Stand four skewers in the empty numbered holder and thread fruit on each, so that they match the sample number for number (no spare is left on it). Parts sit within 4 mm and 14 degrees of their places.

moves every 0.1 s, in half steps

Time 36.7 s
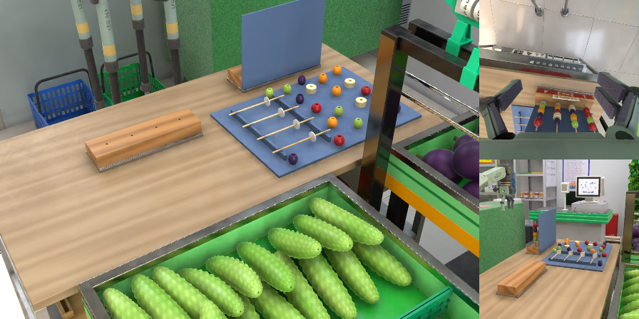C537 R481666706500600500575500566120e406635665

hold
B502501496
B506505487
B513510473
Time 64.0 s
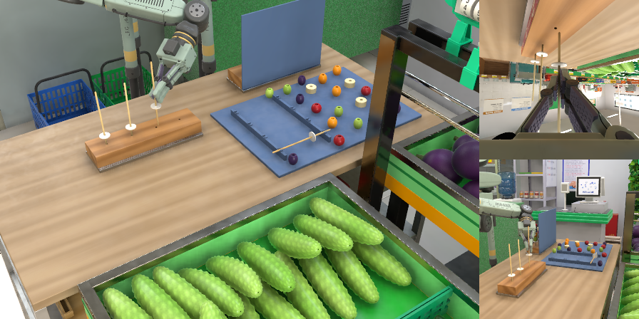C537 R443692578461550423589500455003e380645644

R494502504
R491506505
R494508504
R497510503
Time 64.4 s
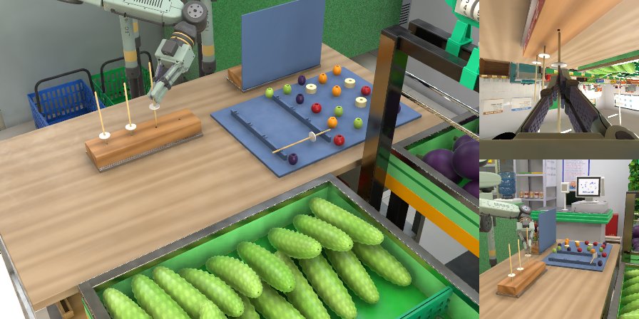C537 R442693579461550423589500455003e379646645

R497510501
R500512500
R500512500
R500512500
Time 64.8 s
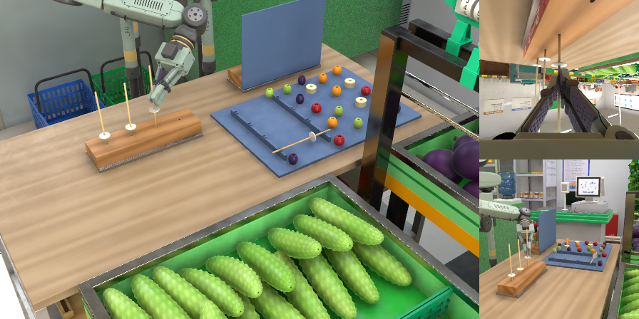C537 R442696579461550423589500455003e379646644

R500512500
R500512500
R500512500
R500510500
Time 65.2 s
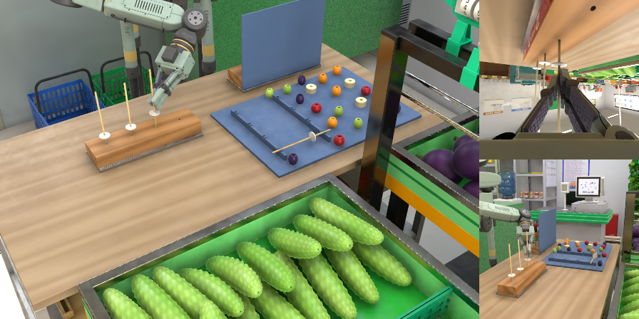C537 R442698579461550423589500455003e379647644

R500510500
R500512500
R500512500
R500512500
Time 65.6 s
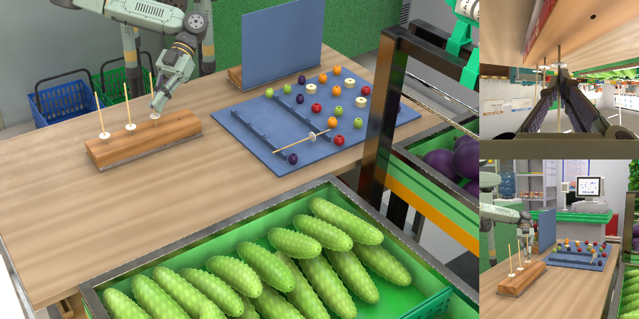C537 R442700579461550423589500455003e379648643

R500512500
R500510500
R500508500
hold
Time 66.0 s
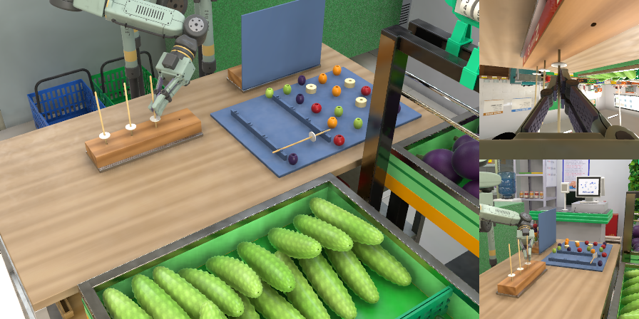C537 R442703579461550423589500455003e379649642

hold
hold
R500500500500500500514
hold
hold
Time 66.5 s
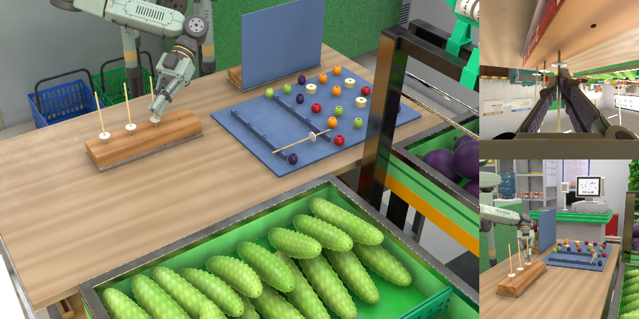C537 R442703579461550423589500455008e379649642

hold
hold
hold
hold
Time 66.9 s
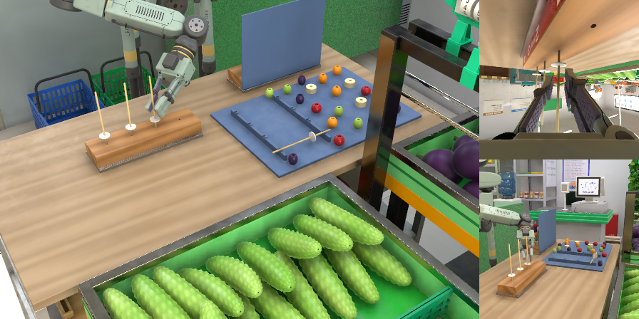C537 R442703579461550423589500455020e379649642

hold
R511486518
R524470539
R548448553505502498500e530482483
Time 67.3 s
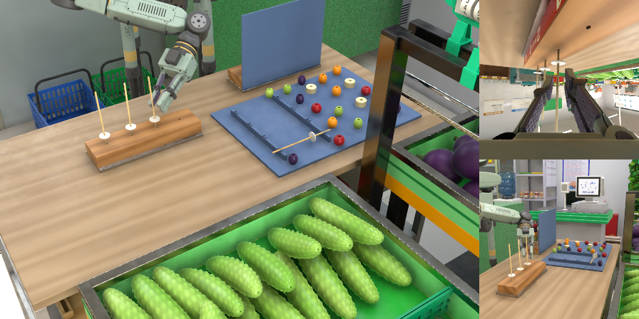C537 R444700583461550423589500455020e381648642

R569434551512506492500
R580440526524510487500
R585456497535514481500
R593482479547518473500
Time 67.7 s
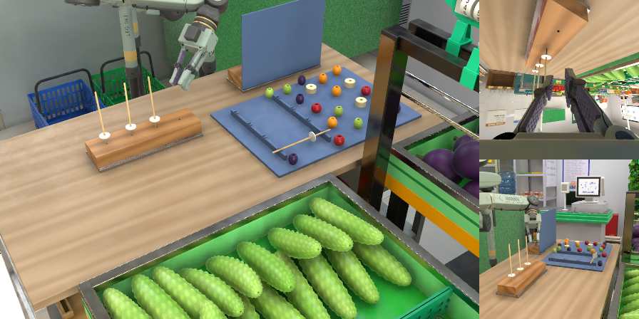C537 R457689590461562432587500451020e393645635

R603504472553520467500e585508453
R603520472552522464500e581516458
R603522472549522461500
R601530472548520458500e570538464
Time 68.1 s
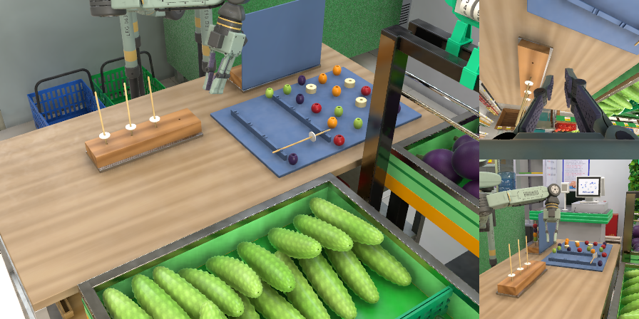C537 R482690583475592471577501436020e411649624

R602532470546520457500e564534472
R602530470543520454500e562548471
R602532470541522453500e556560475
R603536468540522450500e552572478
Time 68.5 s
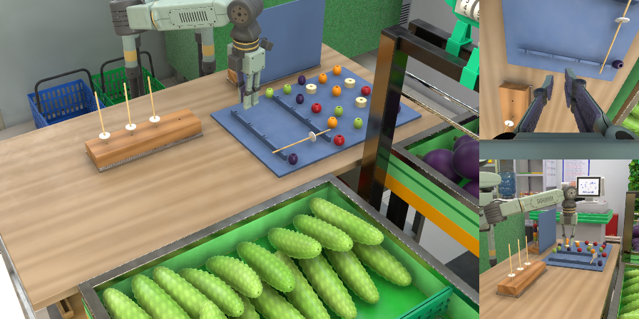C537 R503697577505600506566501425020e425659618

R606536470539522450500
R613540466532518455500
R613540464523514464500
R598536468513510477500
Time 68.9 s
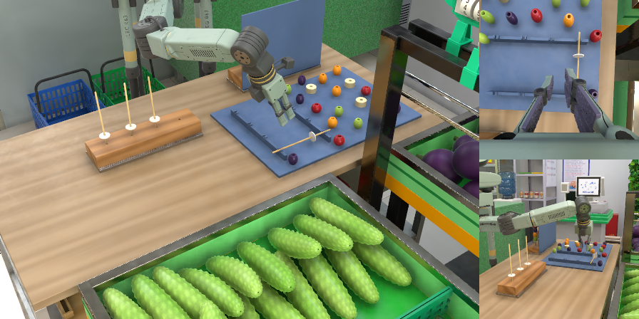C537 R527704570537589527557501418020e442672615

R573528476
R540514485
R517506492
R503502495
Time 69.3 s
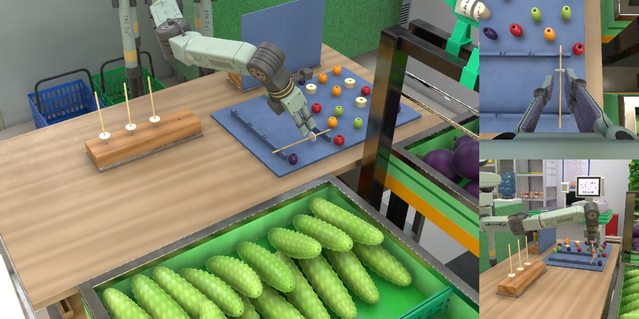C537 R537708567541587528555501416020e454673617

hold
hold
hold
hold
R501520498
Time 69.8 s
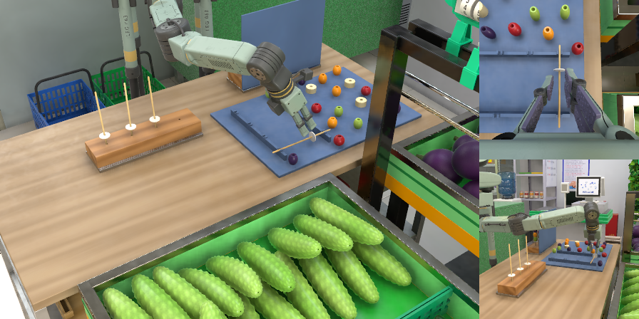C537 R537708566542587527555500416020e454673616

R500538500
R500544500
R500538500
R500528500
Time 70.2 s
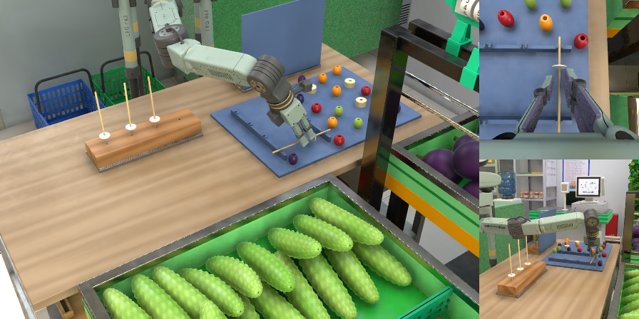C537 R537717566541587527555500416020e452678616

R500520500501500498480
R500512500
R500508500500500500500
hold
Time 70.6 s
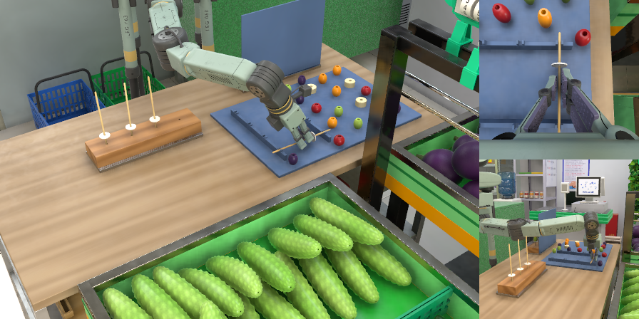C537 R537720566542587527555500416004e451680616

hold
hold
hold
hold
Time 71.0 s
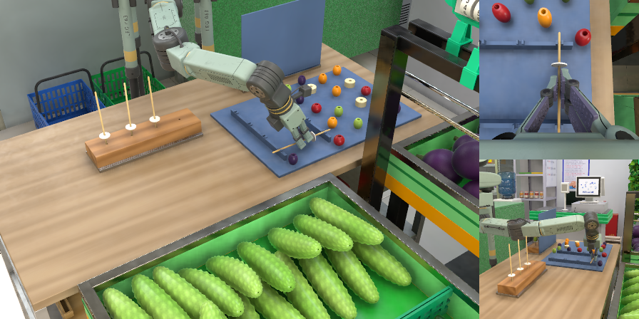C537 R537720566542587527555500416003e451680616

R500474500
R493446501499498502500
R469422510494490508500
R444416516488478516500
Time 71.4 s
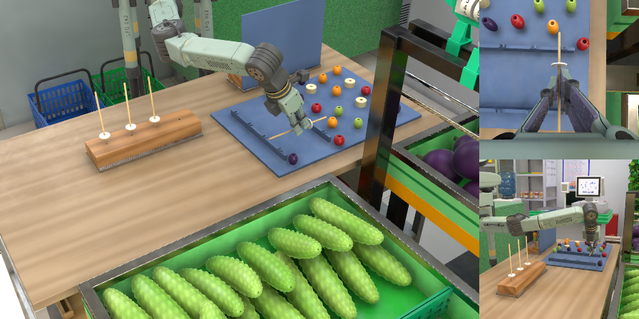C537 R533707568537589526559500419003e451674616

R427438519480464524500
R423466520473454530500
R425482519468450531500
R428484518464450530500
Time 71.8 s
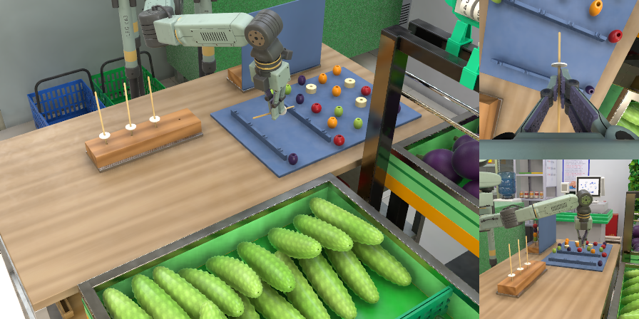C537 R517700572511598514582499442003e443664616

R430484518462450524500
R428484518460450521500
R429484516459448517500
R432484515458448514500
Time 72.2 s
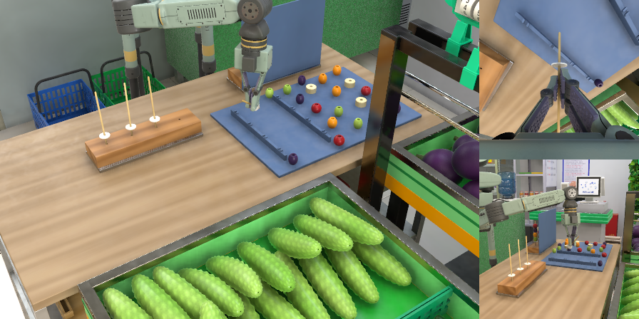C537 R502696575497599484597499477003e426657619

R433484516456450509500
R435486516456452504500
R435484516457450498500
R435484516458450496500
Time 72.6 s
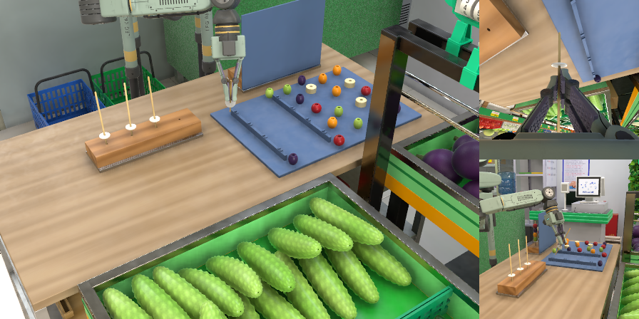C537 R489693579507588453599499513003e401653626

R435486516458450492500e362544562
R436486519458450487500e360570574
R436486519460450482500e366594590
R432486519463450481500e368616611
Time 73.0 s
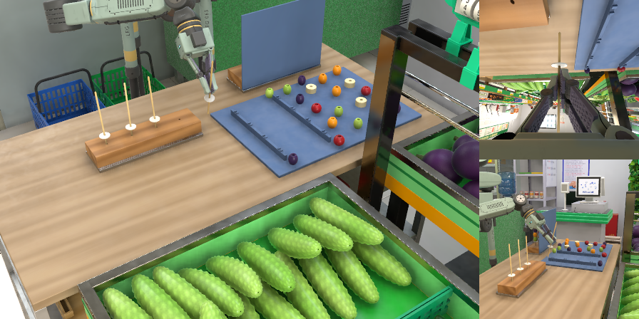C537 R475690583535568436588500548003e372667643

R418486524466452478500
R408490528471458478500
R418506526482474483500
R442524515
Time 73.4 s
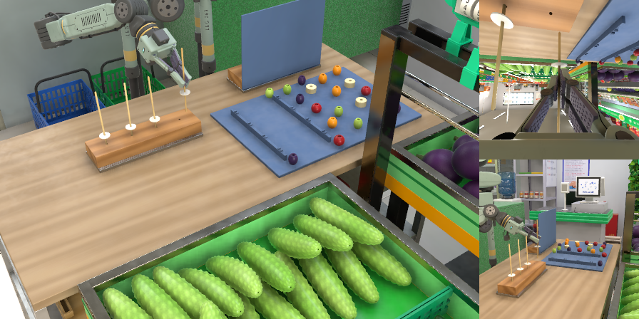C537 R458689589559550436573500568003e353693671

R472528509501498498500
R490518502
hold
hold
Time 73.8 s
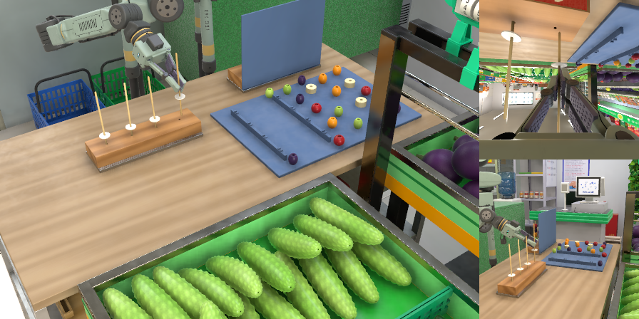C537 R455692589559550437573500568003e351698676

hold
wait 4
R499502497
R495504496
R494506493
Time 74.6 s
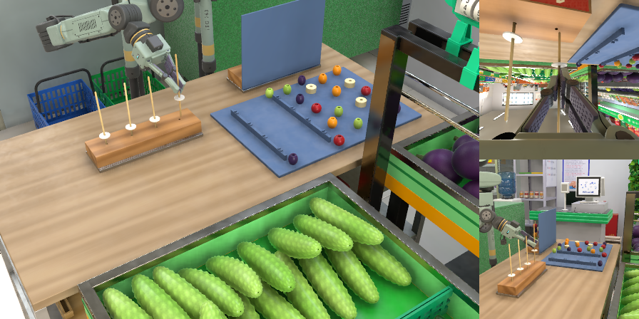C537 R455693589559550437573500568003e351698676

R493506492
R495508496
R498510499
R500512500
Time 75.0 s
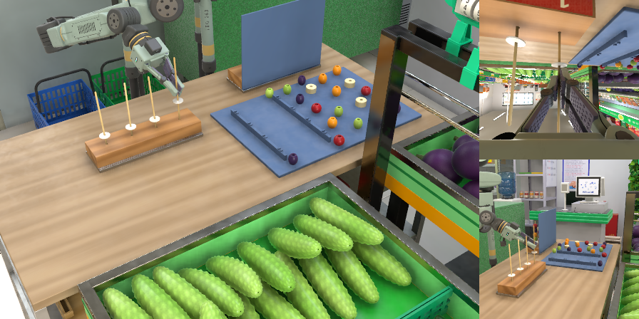C537 R454695588559550437573500568003e351699677

R500512500
R500512500
R500510500
R500510500
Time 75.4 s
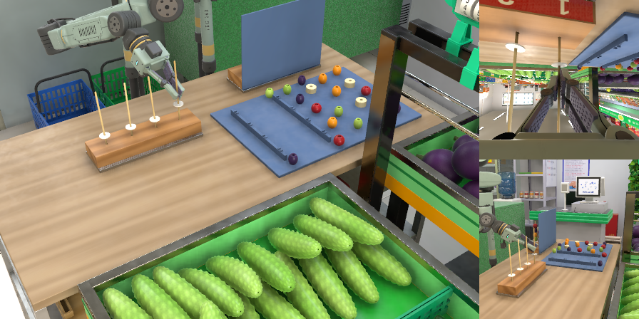C537 R454697588559550437573500568003e352701678

R500512500
R500512500
R500512500
R500512500
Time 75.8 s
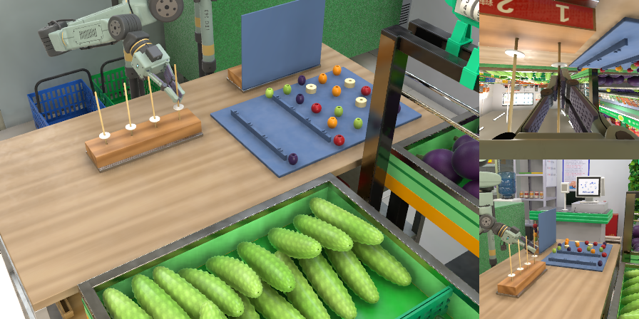C537 R454699588559550437573500568003e352702678

R500512500
R500512500
R500512500
R500512500
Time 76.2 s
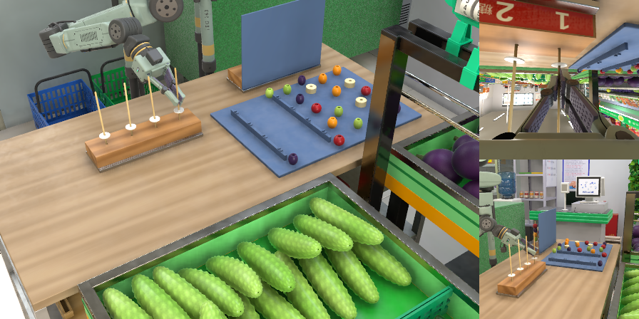C537 R454702588559550437573500568003e352704679

R501510498
hold
hold
R500502500500500500514
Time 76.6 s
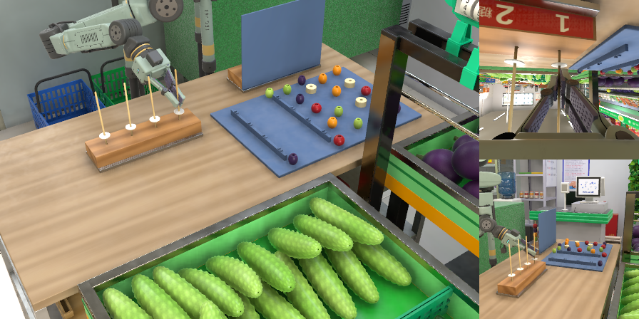C537 R454703588559550437573500568004e352705679

hold
hold
hold
hold
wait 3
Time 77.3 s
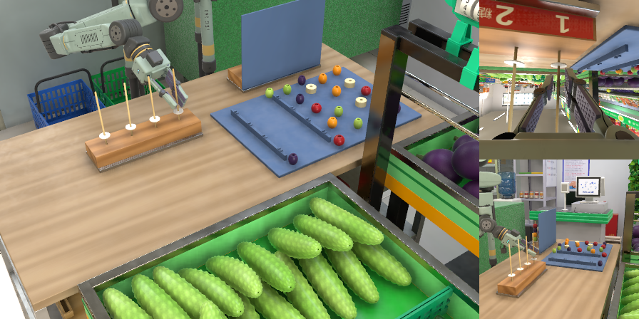C537 R454703588559550437573500568020e352705679

R484488515e497502516
R472476531
R476466546501500503500
R497468554505500504500
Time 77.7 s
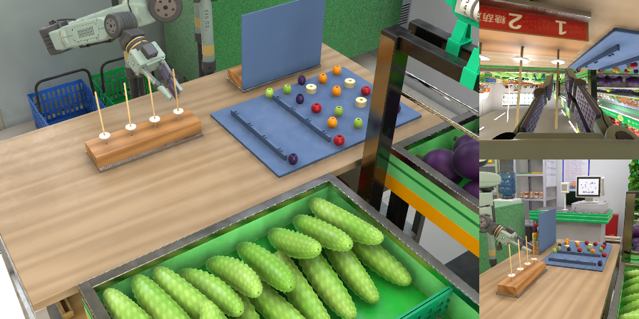C537 R450698594559550437573500568020e350704685

R543486542517502515500
R585506526531504528517
R606518518541506536500
R604520519545508541500
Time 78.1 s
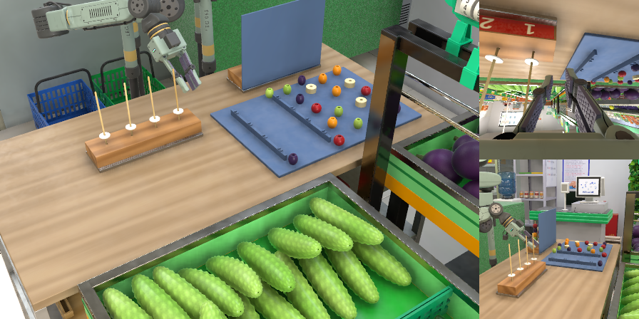C537 R465699601546572448575499566025e355679664

R597518523549508542500
R598518527549508542500
R597520534550508540500
R596518540551508541500
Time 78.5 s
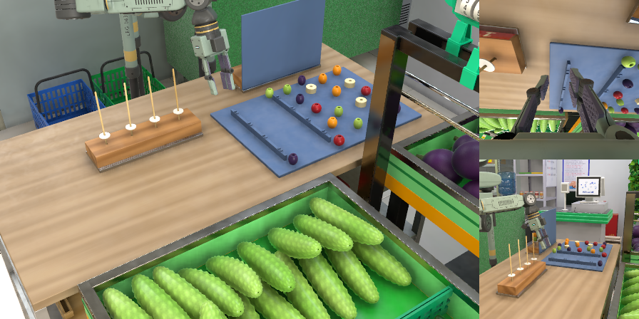C537 R486703606518596478579500561037e386653635

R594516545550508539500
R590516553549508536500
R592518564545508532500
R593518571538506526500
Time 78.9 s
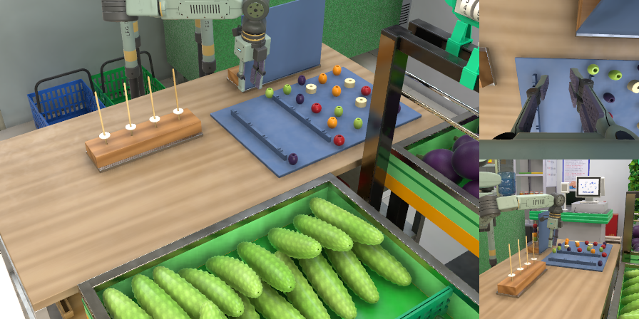C537 R505706617491599514583500556037e422651621

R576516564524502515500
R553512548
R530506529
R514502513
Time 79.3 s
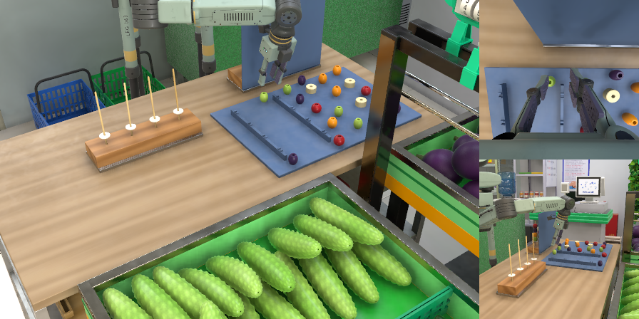C537 R518709628484595525584500555037e438654619

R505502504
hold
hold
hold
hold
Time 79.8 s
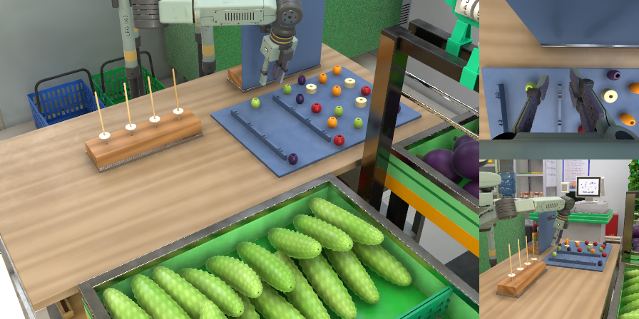C537 R518709628484596524584500555037e438654619

R495496496497512501500
R493494492493528501500
R492494490488544501500
R492494490487556500500e466484506
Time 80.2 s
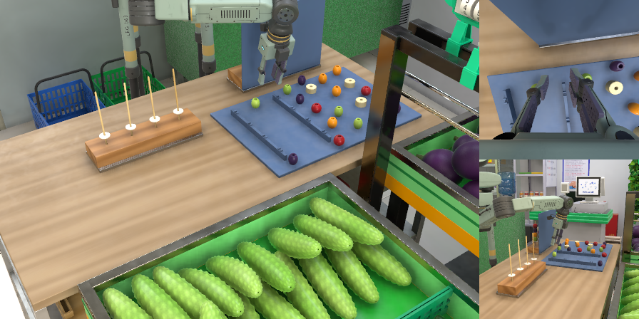C537 R517708627487596523590502543037e435651620

R493496492487562500500e465494504
R493496492487564500500e467506500
R494496493487566499500e465508499
R494498493490566498500e464504501
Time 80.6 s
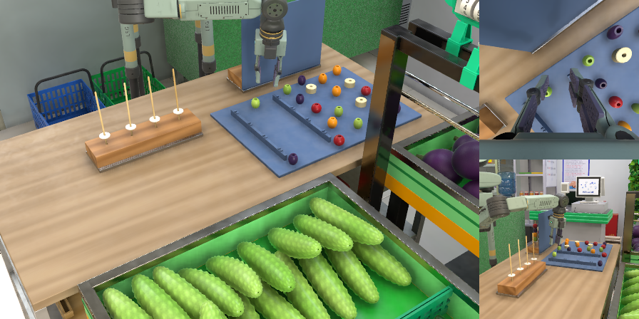C537 R516707625497599516600504492037e427651620

R493498490493566497500e465510499
R493498490494568495500e463506503
R493498492496566494500e464498507
R493498492496566494500e463510503
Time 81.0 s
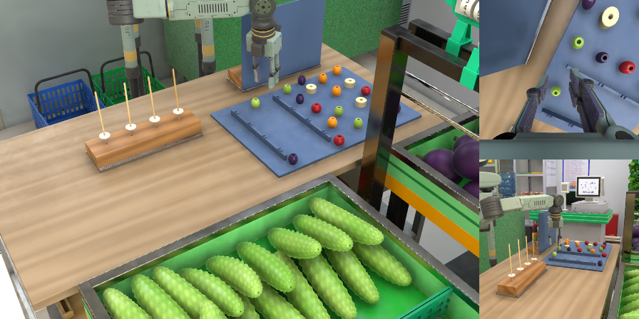C537 R514707624507599511584500446037e420652621

R493498490499568493500e465510504
R495500491500564491500e465498508
R493500492502566490500e463488514
R493500492503564488500e463502509
